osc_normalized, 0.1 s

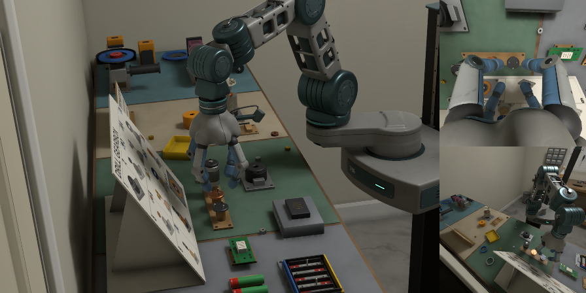R 575 29 112, 0 0 -100, 90 44 0, 56, tips 0 -37 158, 37 0 158, 0 37 158, -37 0 158. Base. Camera 1201 1320 838, -40 -82 -41, -88 46 -6

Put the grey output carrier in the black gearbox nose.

[0.000, 0.000, -0.094, 0.000, 0.000, 0.000, 0.31, 0.000, 0.000, 0.000, 0.000, 0.000, 0.000, 0.000, 0.000, 0.000, 0.000, 0.000, 0.000, 0.000, 0.000, 0.000]
